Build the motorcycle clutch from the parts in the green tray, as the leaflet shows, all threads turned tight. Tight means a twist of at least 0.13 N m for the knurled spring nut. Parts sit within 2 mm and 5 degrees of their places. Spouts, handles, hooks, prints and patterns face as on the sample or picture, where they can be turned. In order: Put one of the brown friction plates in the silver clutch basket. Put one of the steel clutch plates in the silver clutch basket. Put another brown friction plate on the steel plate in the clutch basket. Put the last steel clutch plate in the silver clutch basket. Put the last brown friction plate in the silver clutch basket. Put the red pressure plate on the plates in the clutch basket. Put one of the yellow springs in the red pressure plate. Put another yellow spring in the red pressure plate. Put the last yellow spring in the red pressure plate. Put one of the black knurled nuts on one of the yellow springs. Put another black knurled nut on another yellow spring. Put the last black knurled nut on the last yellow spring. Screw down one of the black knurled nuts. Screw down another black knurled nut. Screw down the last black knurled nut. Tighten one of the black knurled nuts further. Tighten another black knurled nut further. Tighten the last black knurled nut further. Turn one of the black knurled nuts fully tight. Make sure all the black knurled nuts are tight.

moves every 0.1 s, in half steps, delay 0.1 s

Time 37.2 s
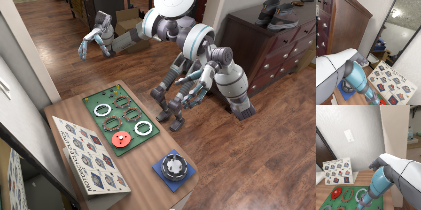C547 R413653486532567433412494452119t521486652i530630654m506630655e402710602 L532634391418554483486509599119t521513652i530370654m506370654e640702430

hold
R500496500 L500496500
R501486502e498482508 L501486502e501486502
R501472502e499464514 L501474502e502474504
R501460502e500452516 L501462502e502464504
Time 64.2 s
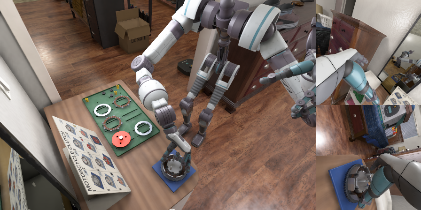C547 R531711345477582448591500459077t521492653i521624654m509554587e483670487 L595589345418554481483509598119t521513652i530370654m506370654e701658389

hold
Rm500500502
hold
hold
R500486500
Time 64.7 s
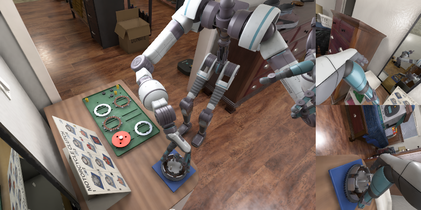C547 R531711345477582448591500459078t521491653i521624654m509554593e483670487 L595589345418554481483509598119t521513652i530370654m506370654e701658389

R499468501501500499500
R493444510503506494500
R484434523505514491500
R469444542508522488500
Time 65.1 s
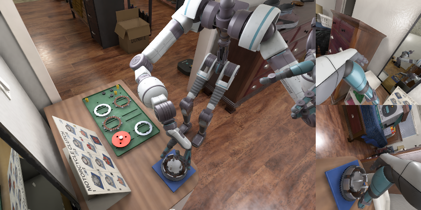C547 R531703347478584450590498456078t521491653i521624654m509554593e482668487 L595589345418554481483509598119t521513652i530370654m506370654e701658389

R456468557512528484500
R452490564513530482500
R450502566513530482500e470508562
R449508567513530482500
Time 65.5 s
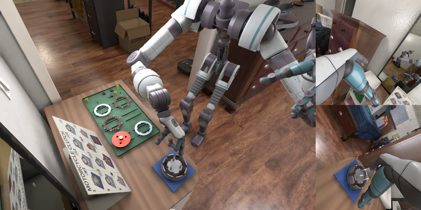C547 R522697359479590462579493439078t521491653i521625654m509554593e476669497 L595589345418554481483509598119t521513652i530370654m506370654e701658389

R449510567513530482500
R450512566513530482500
R450512566513532482500
R449514567513532482500
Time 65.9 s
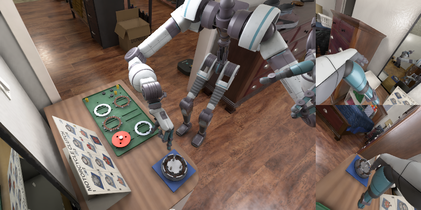C547 R511700374484595475561490422078t521491653i521625654m509554593e470671511 L595589345418554481483509598119t521513652i530370654m506370654e701658389

R449516567515530484500
R449516564515530484500
R449518564513530482500
R450520566512530484500
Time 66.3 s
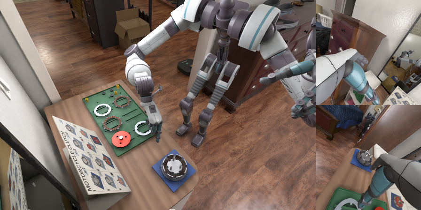C547 R500703389492599487540491409078t521491653i521625654m509554593e468673525 L595589345418554481483509598119t521513652i530370654m506370654e701658389

R450526566512530484500
R454538558513530482500
R460550550513530482500
R473550532511522488500
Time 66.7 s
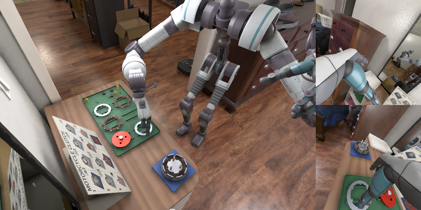C547 R491710403503600497518496402078t521491653i521625654m509554593e466674539 L595589345418554481483509598119t521513652i530370654m506370654e701658389

R487544518505512494500
R495524506
hold
R500500500
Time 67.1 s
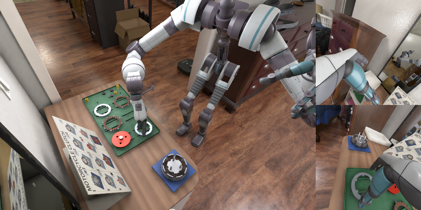C547 R488717406508600500510499400078t521491653i521625654m509554593e468677544 L595589345418554481483509598119t521513652i530370654m506370654e701658389

hold
R500500500
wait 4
R500510500
R500520503
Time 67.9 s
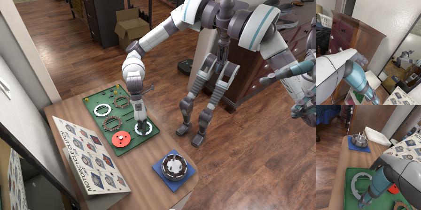C547 R488717406507600500510499401078t521491653i521625654m509554593e468677544 L595589345418554481483509598119t521513652i530370654m506370654e701658389

R503528503e503502506
R503530503
R501524501
R501516501
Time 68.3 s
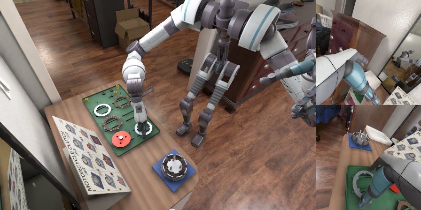C547 R488722407507600500510499401078t521491653i521625654m509554593e469677545 L595589345418554481483509598119t521513652i530370654m506370654e701658389

R500506500
R500504500
hold
Rt500501500
Rt500502500i500498500
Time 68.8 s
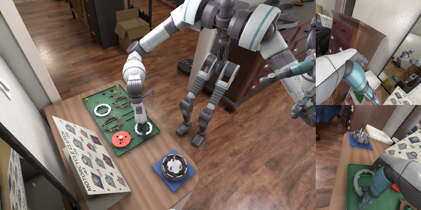C547 R488724407507600500510499401079t521490653i521625654m509554593e469678545 L595589345418554481483509598119t521513652i530370654m506370654e701658389

Rt500505500i500495500
Rt500506500i500495500
Rt500507500i500495500
Rt500508501i500494500
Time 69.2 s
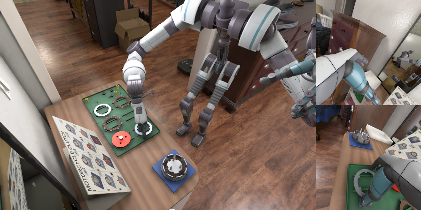C547 R488724407507600500510500401075t521492652i521620654m509554593e469678545 L595589345418554481483509598119t521513652i530370654m506370654e701658389

R500504500500500500500t500509501i500494500
Rt500509501i500494500
Rt500506501i500496501
Rt500509502i500493502m500500496
hold
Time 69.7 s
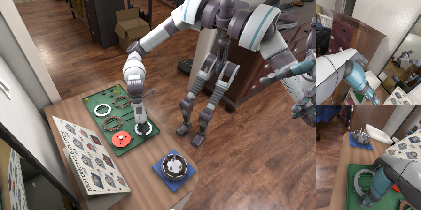C547 R488724407507600500510500400070t521495653i521617654m509554592e469678545 L595589345418554481483509598119t521513652i530370654m506370654e701658389

Rt500510501i500492501
Rm500500496
hold
Ri501492501m500500496
Rm500500496
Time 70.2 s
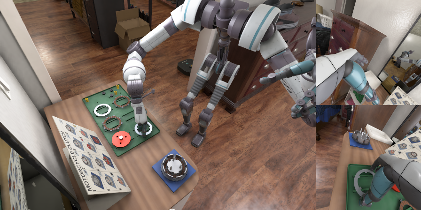C547 R488724407507600500510500401069t521496653i521617655m509555587e469678545 L595589345418554481483509598119t521513652i530370654m506370654e701658389

R500504500
R501496501m500500496
R501482499
R505456491
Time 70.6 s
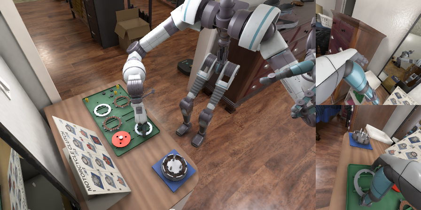C547 R489724407507600500510500400069t521496653i521617655m509555583e469678545 L595589345418554481483509598119t521513652i530370654m506370654e701658389

R512436481
R527432462500498500500
R539438443
R551450427500496500500
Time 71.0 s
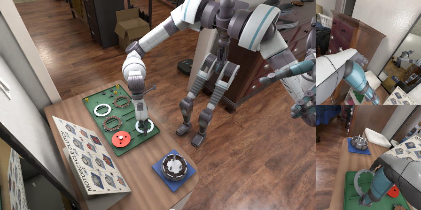C547 R491712403507600500510499401069t521496653i522617655m509555581e468676540 L595589345418554481483509598119t521513652i530370654m506370654e701658389

R553462421
R555468417500498500500
R555468417500498500500
R556470418500496500500
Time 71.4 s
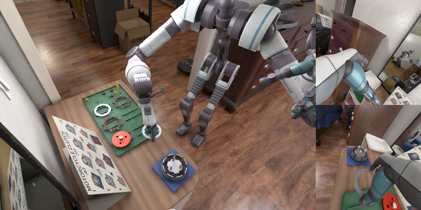C547 R502703386508600501512500401069t521496653i522617655m509555581e471676520 L595589345418554481483509598119t521513652i530370654m506370654e701658389

R556474418e526486410
R557480417499498501500
R556488416499496501500
R559494415
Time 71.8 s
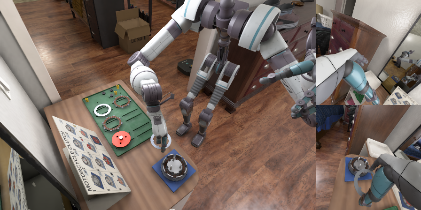C547 R514698369507600501515500401069t521496653i522617655m509555581e477673500 L595589345418554480482509598119t521513652i530370654m506370654e701658389

R559500416
R556510418497498500500t502509502i500492501m500501500
R549522429
R532532453
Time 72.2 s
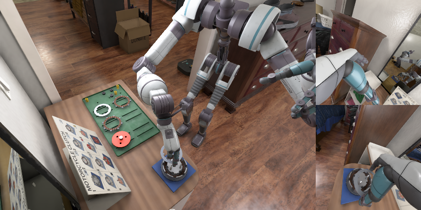C547 R527698351508600502517500401069t521496653i522617655m509555581e488671482 L595589345418554480482509598119t521513652i530370654m506370654e701657389

R512534478499500501500
R501524496t499509501
hold
hold
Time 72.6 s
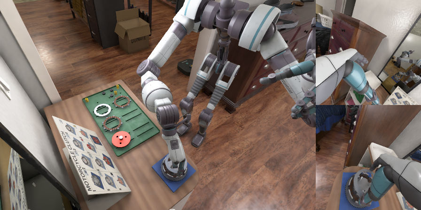C547 R531704344507600501517500402069t522496653i521617655m509555581e493672477 L595589345418554481483509598119t521513652i530370654m506370654e701658389

hold
hold
hold
hold
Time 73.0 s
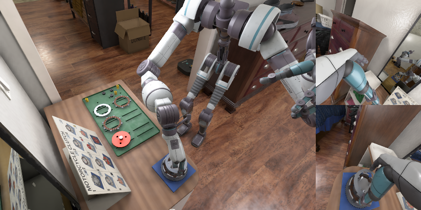C547 R531704344507600501517500401069t522496653i521617655m509555581e493672477 L595589345418554481483509598119t521513652i530370654m506370654e701658389

hold
R500500500
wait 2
R500518500
R499534501e502508507
R500538503e500510508
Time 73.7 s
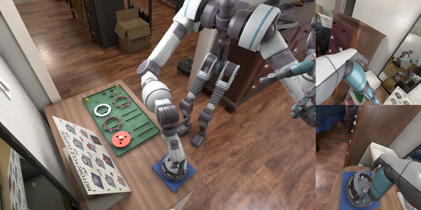C547 R531707344507600501517500402069t522496653i521617655m509555581e493672477 L595589345418554481483509598119t521513652i530370654m506370654e701658389

R499526501
R500514500
hold
hold
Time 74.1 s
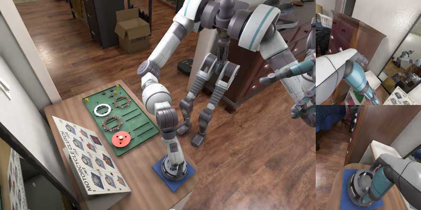C547 R531711345507600501517500402069t522496653i521617655m509555581e494674479 L595589345418554481483509598119t521513652i530370654m506370654e701658389

hold
Rt499507501i500494501
Rt500502500i500498500
Rt500499500i500501500
hold
Rt500499500i500501500
Rt500499500
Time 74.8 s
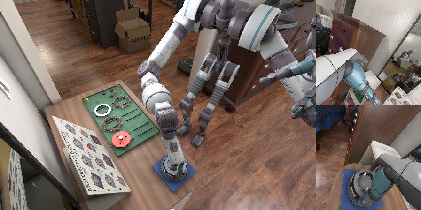C547 R531711344507600501517500401071t522495653i521618654m509555581e494674479 L595589345418554481483509598119t521513652i530370654m506370654e701658389

Rt500496500i500503500
Rt500494500i500506500m500499504
Rt500496500m500499507
Rt500499500m500500507
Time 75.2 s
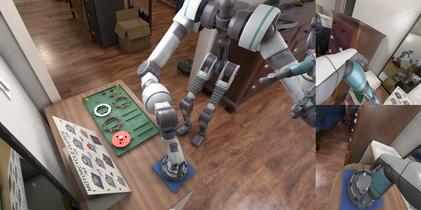C547 R531711344507600501517500402080t521489653i521624654m509554584e494674479 L595589345418554481483509598119t521513652i530370654m506370654e701658389

Rt500502500m500500507
Rm500500505
Rt500501500m500500504
Rm500500502
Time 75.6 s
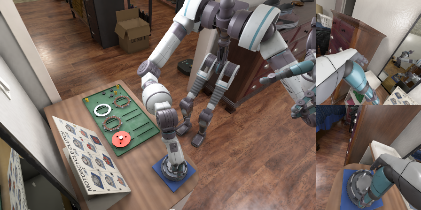C547 R531711344507600501517500402077t522492653i521625654m509554591e494674479 L595589345418554481483509598119t521513652i530370654m506370654e701658389

hold
Rm500500501
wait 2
R500484500
R499466501
R491442513499498501500
